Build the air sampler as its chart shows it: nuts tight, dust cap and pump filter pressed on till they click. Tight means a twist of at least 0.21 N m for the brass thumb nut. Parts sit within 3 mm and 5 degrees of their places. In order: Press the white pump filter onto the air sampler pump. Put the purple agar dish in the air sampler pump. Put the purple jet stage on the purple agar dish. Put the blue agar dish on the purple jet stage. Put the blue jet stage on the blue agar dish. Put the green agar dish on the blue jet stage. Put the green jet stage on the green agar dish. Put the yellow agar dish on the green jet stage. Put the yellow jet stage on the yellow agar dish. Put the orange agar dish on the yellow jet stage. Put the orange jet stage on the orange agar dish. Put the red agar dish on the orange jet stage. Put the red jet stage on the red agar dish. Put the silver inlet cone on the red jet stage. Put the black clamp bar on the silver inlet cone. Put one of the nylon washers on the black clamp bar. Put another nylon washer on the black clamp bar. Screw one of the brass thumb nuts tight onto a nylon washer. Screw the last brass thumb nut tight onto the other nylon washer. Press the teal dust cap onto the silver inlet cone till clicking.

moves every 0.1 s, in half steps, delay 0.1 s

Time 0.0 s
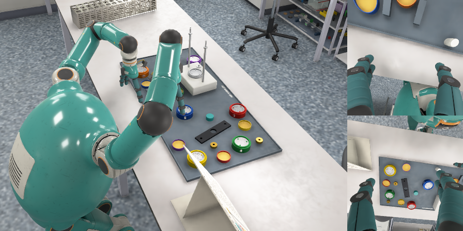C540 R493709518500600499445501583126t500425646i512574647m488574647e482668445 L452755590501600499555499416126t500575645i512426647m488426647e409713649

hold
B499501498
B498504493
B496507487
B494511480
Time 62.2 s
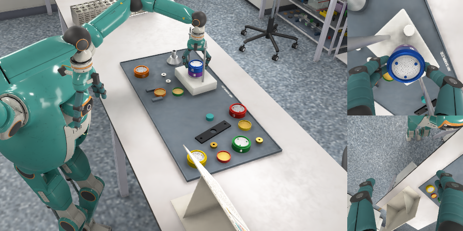C540 R431686478500600499532501595126t500425646i512574647m488574647e367646443 L526750635501600500597499475068t500545645i512460646m488460646e454680656

hold
L500502500t500487499i500510499m500510499
Lt500496500i500503500m500503500
L500500500t500501500i500499500m500499500
L500496500t500502500i500498500m500498500
L500482500t500503500i500497500m500497500
L500468500t500504500i500496500m500496500
L503458498500498500500t500509500i500489500m500489500
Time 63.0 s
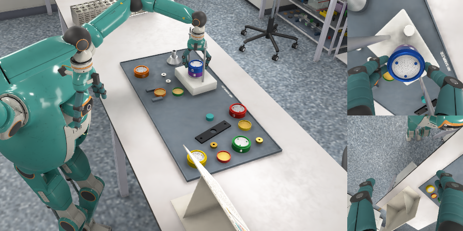C540 R432686478500600499532501595126t500425646i512574647m488574647e367646443 L526747635501600500597499475074t500548645i512457646m488457647e453679657

L505452497501494502500t500506500i500491500
L509442492500486500500t500503500i500493500m500493500
L509438487500480500500
L502448485501474502500t500499500
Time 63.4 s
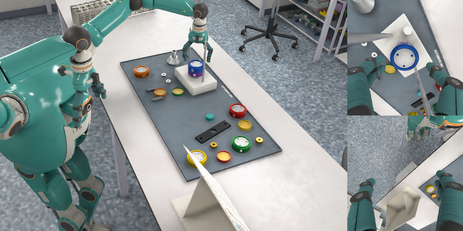C540 R431686478500600499532501595126t500425646i512574647m488574647e367646443 L527736633501600500598499482089t500555645i512448647m488448647e454677654

L497460483501470502500
L491472482500470500500
L488482484500470500500e494486501
L484492486500468500500e494490501
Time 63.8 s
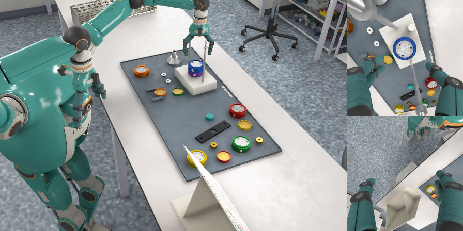C540 R431687478500600499532501595126t500425646i512574647m488574647e367646443 L526728629501600500600499504089t500554645i512448647m488448647e454674653

L483500485500468500500e490494504
L483508487501468502500
L483506487500470500500
L481508488500470500500
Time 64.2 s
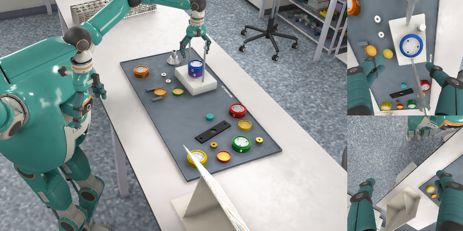C540 R432687478500600499532501595126t500425646i512574647m488574647e367646443 L522728627501600500596499528089t500554645i512448647m488448647e452673655

L479514489500468500500
L480516487498466501500
L480516487498466501500
L480516487501466502500
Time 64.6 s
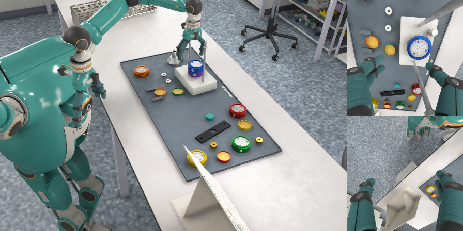C540 R431686478500600499532501595126t500425646i512574647m488574647e367646443 L518731624501600500586500551089t500554645i512448647m488448647e450674657

L479516485501466502500
L479518485500464500500
L477520486500464500500
L477520486500466500500
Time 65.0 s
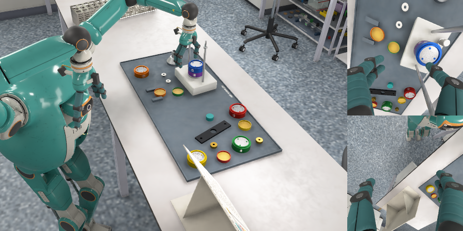C540 R431686478500600499532501595126t500425646i512574647m488574647e367646443 L513735621500600500569500572089t500554645i512448647m488448647e448675659

L479520485500466500500
L480522487500464500500
L483526487500464500500
L483534487499464503500e498500501
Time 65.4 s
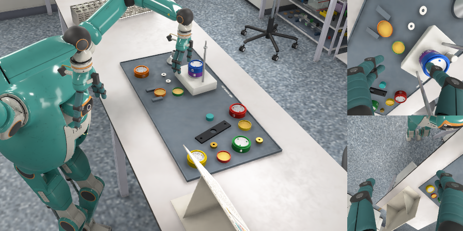C540 R431686478500600499532501595126t500425646i512574647m488574647e367646443 L509740617501600500547499588089t500554645i512448647m488448647e447676661

L485540488499464503500e499496498
L490544487500466500500e505502497
L493548488500466500500
L494550490500466500500
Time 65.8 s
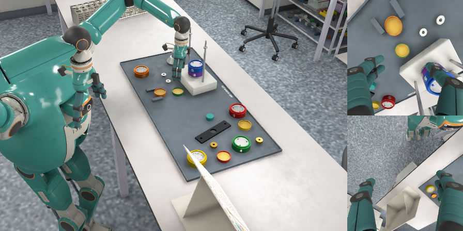C540 R431687478500600499532501595126t500425646i512574647m488574647e367646443 L506749615500600500522500597089t500554645i512448647m488448647e448676660

L495548492500468500500
L496538493500476500500
L497524495500484500500
L498512497
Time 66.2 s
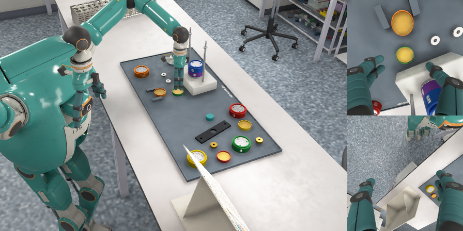C540 R431686478500600499532501595126t500425646i512574647m488574647e367646443 L505758613500600500501500600089t500554645i512448647m488448647e450678659

hold
hold
hold
L499516503501500497500t500495500i500505500m500505500
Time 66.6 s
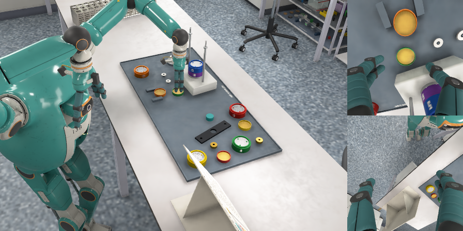C540 R431686478500600499532501595126t500425646i512574647m488574647e367646443 L504759613500600500499500600089t500554645i512448647m488448647e450678659

L499534506
L498542504501500497500i500505500m500505500
L501542502t500497500i500505500m500505500
L500534500i500504500
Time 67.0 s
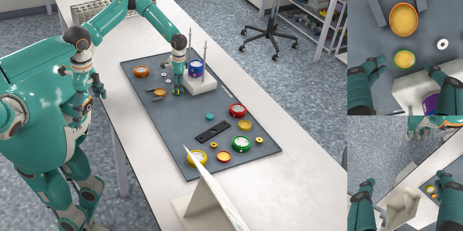C540 R431686478500600499532501595126t500425646i512574647m488574647e367646443 L504767613502600500499500600079t500549645i512453647m488453647e451680659

L500522500t500498500
L500510500t500497500
Lt500500501i500502500m500502500
Lt500495500i500506500m500506500
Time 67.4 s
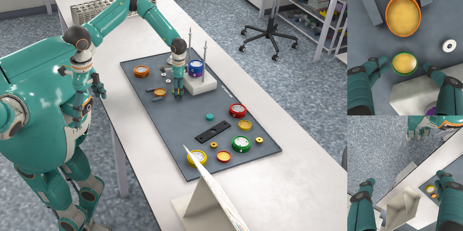C540 R431686478500600499532501595126t500425646i512574647m488574647e367646443 L504770613502600500500500600074t500546646i512456647m488456647e452680658

Lt500499500i500502500m500502500
Lt500498500i500503500m500503500
Lt500492500i500509500m500509500
L499500498t500488500i500512500m500512500
Lt500489500i500512500m500512500
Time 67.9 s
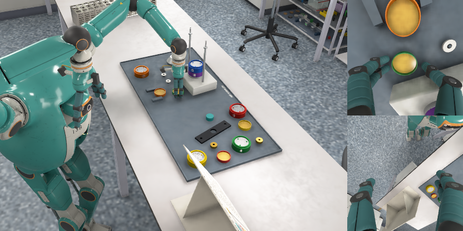C540 R431686478500600499532501595126t500425646i512574647m488574647e367646443 L504770613502600500500500600062t500541646i512462647m488462647e452680658

Lt500489500i500505500m500505500
Lt500499500i500501500m500501500
Lt500496499i500503499m500503499
Lt500493498i500506499m500506499
hold
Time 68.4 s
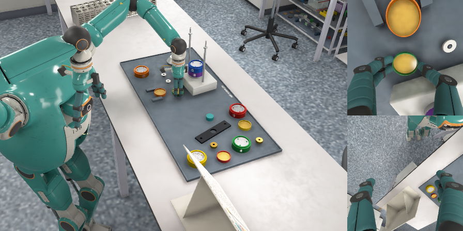C540 R431686478500600499532501595126t500425646i512574647m488574647e367646443 L504770613502600500500500600050t500535646i512468647m488468647e452680658

Li500506499m500506499
L500498500
L501488502500502500500
L503472505500504500500
